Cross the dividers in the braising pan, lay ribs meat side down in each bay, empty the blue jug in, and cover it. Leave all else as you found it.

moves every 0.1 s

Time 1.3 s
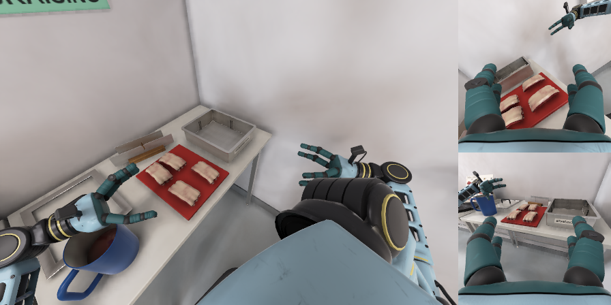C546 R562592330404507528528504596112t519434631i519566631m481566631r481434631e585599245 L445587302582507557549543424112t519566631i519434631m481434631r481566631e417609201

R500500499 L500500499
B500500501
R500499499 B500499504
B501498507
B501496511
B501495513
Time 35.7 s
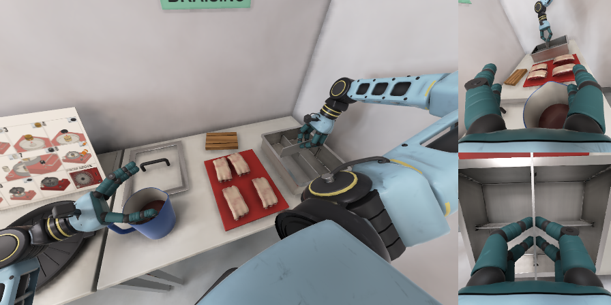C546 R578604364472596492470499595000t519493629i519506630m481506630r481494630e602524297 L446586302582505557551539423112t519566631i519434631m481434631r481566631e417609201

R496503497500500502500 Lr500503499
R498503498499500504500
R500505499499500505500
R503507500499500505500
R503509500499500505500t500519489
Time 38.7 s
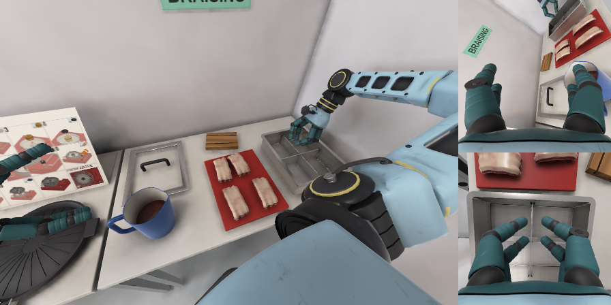C546 R566595363461591487462497592020t518482631i519518631m481518631r481482631e603525297 L428556288563521575525586455112t519566631i519434631m481434631r481566631e404598193

R442478490500486509500 L483470484511496516500
R441480490501486509500 L486475486509497513500
R440480490501487509500 L490482489507498509500
R440480490501487509500 L494489493504498505500
R441480490500487510500 L498495497502499502500
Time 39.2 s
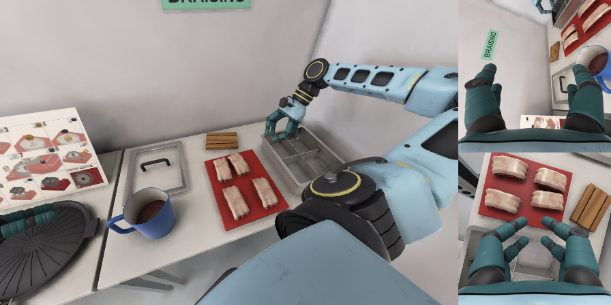C546 R540586359454586479445490583020t518482631i519518631m481518631r481482631e602529302 L423547283556522580512593466112t519566631i519434631m481434631r481566631e400594191

R441481491500486510500
R441481491500486510500 L500500499
R443482491500487509500
R447483491500488508500
R458486493500491507500
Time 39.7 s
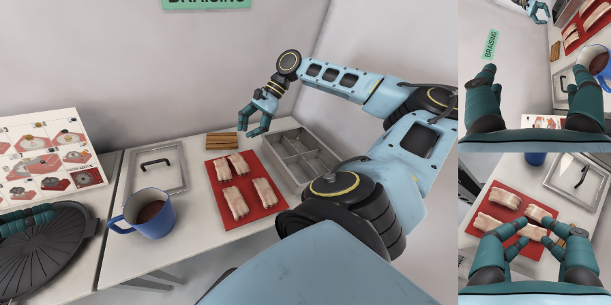C546 R518579355449581470432484571020t518482631i519518631m481518631r481482631e597540315 L423547283556522580512593466112t519566631i519434631m481434631r481566631e400594191

R470489494501494506500
R483493496501497504500
hold
hold
R500500499
hold
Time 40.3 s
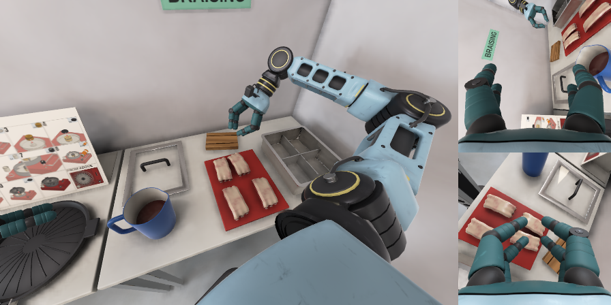C546 R510576354447578468429480567020t518482631i519518631m481518631r481482631e594545320 L423547283556522580512593466112t519566631i519434631m481434631r481566631e400594191

hold
hold
L500499498
L500499497
hold
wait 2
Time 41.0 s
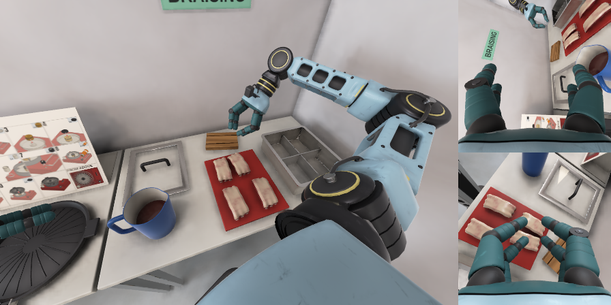C546 R510577354447578468429480567020t518482631i519518631m481518631r481482631e594545320 L423547283556522580512593466112t519566631i519434631m481434631r481566631e400594191

B499500500
B493502496
B482505490
B469509484
B458513478
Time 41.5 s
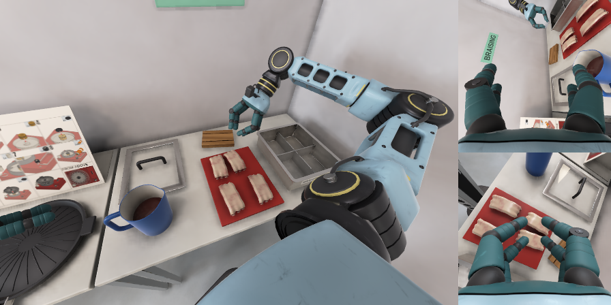C547 R510577353447578467429480568020t518482631i519518631m481518631r481482631e596544317 L423547282556522580512593465112t519566631i519434631m481434631r481566631e402593188

B450516473
B444518470
B441519468
B441519468
B444518470
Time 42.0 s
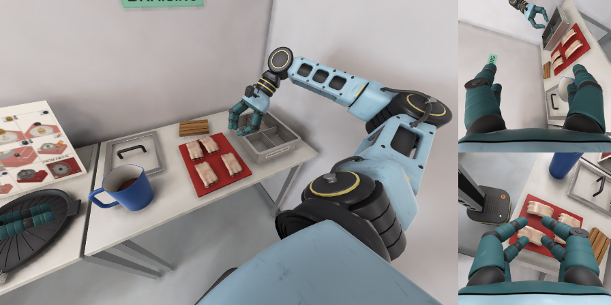C546 R510577354447578468429479567020t518482631i519518631m481518631r481482631e597545316 L423547283556522580512593466112t519566631i519434631m481434631r481566631e401594189

B450516473
B459513478
B470509484
B482505490
hold
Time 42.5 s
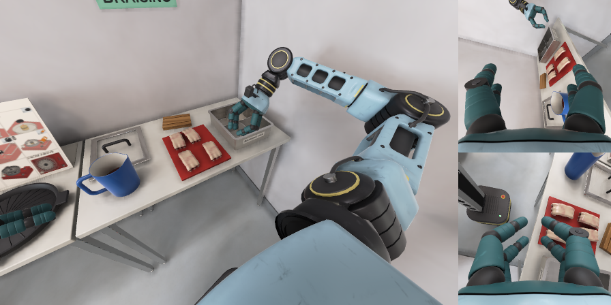C546 R509576354446578468429479567020t518482631i519518631m481518631r481482631e594546322 L422547283556522580512593466112t519566631i519434631m481434631r481566631e400594192

hold
hold
hold
hold
R498499500500503501500t500497500i500503500m500503500r500497500
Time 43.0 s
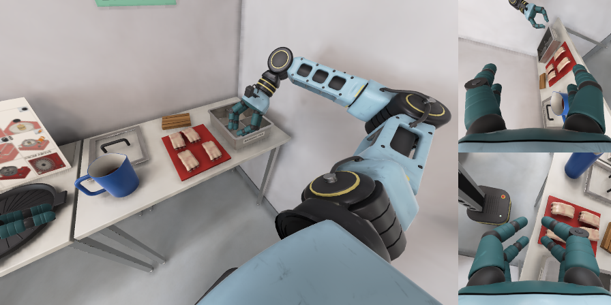C546 R510577354447578467429480567020t518482631i519518631m481518631r481482631e595545320 L423547283556522580512593466112t519566631i519434631m481434631r481566631e401594190

R493502505499507501500t500485500i500515500m500515500r500485500
R485504512498512502500t500478500i500523500m500522500r500477500
R480506517498516502500m500519500r500481500
R477506520498519503500 L500500499
R476506521498521503500
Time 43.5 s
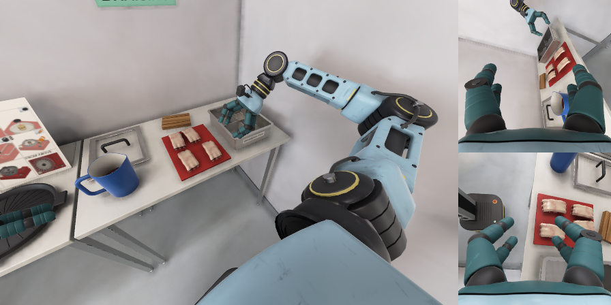C546 R503579360440576475442480579063t518460631i519539631m481539631r481461631e593549322 L423547283556522580512593466112t519566631i519434631m481434631r481566631e400594191

R475506521498522503500
R474507522498523503500
R474507522498523503500
R473507522498523504500
R473506522498523504500
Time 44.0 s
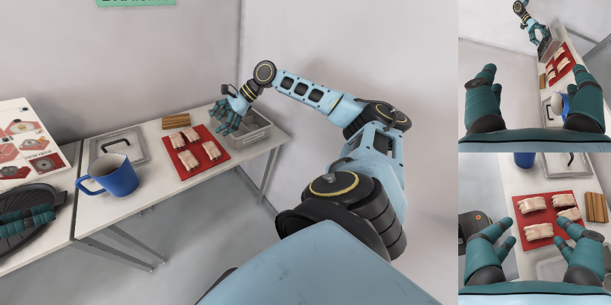C546 R492582370432573494472482594065t518459631i519541631m481541631r481459631e588555326 L423547283556522580512593466112t519566631i519434631m481434631r481566631e401594191

R473506522498523504500
R474506522498523503500
R473507522498523503500
R473507522498523503500
R473506522498523504500
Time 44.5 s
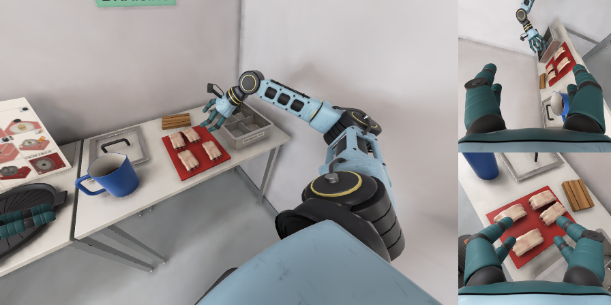C546 R481585380430570512503485599065t518459631i519541631m481541631r481459631e581563331 L423547283556522580512593466112t519566631i519434631m481434631r481566631e401594191

R473506522498523504500
R473506522498522504500
R473507522498522503500
R473507522498523503500
R473506522498523503500
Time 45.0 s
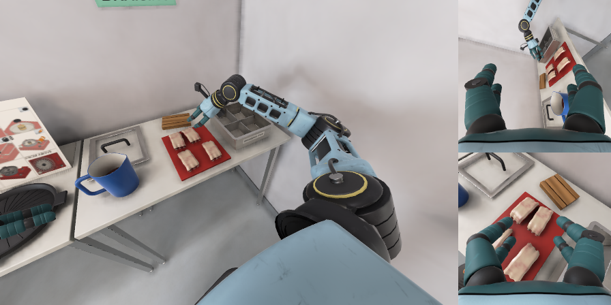C546 R468588391435568534538491592065t518459631i519541631m481541631r481459631e569569335 L423547283556522580512593466112t519566631i519434631m481434631r481566631e401594191

R473506522498523503500
R473506522498523503500
R472508523498523503500e458507506
R471512524498523503500
R471519525498522503500
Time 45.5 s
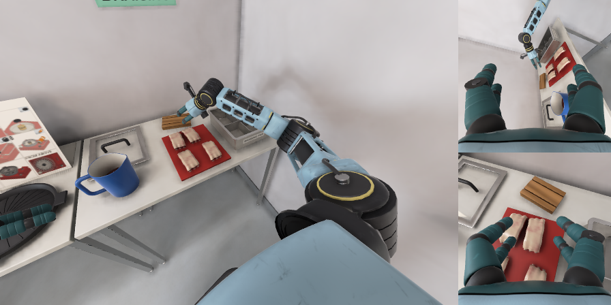C546 R456592402446567551567497574065t518459631i519541631m481541631r481459631e551574339 L423547283556522580512593466112t519566631i519434631m481434631r481566631e401594190

R474530523499518503500
R479538520500512502500
R487537514500507501500
R493529509
R497517504501501500500
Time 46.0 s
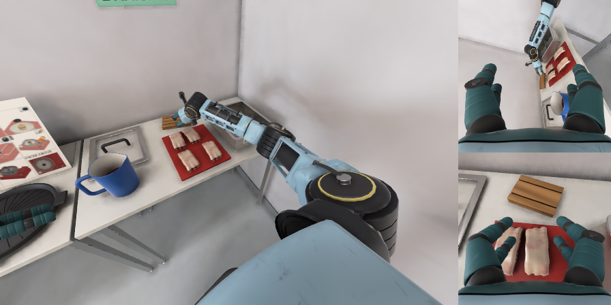C546 R448606410454567558579500561065t518459631i519541631m481541631r481459631e538578337 L423547283556522580512593466112t519566631i519434631m481434631r481566631e401594190

hold
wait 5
R501499500
hold
R501499500
hold
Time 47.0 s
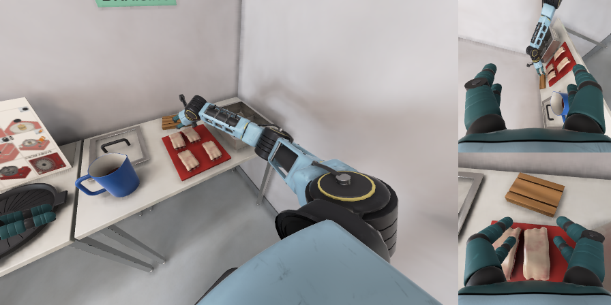C546 R448608411454567559579500561065t518459631i519541631m481541631r481459631e537579337 L423547283556522580512593466112t519566631i519434631m481434631r481566631e401594190

hold
R499505503
R497510506499500500500
R494517510499500499500
R493521511498500499500
R494523509
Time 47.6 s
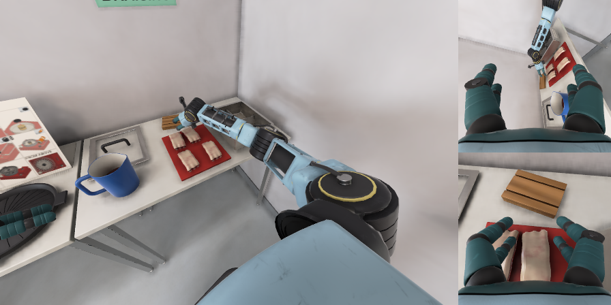C546 R446614415455568558579500561065t518459631i519541631m481541631r481459631e531578336 L423547283556522580512593466112t519566631i519434631m481434631r481566631e401594190

R497522505499500499500
R499519502499500499500
R501516500
R500511499
hold
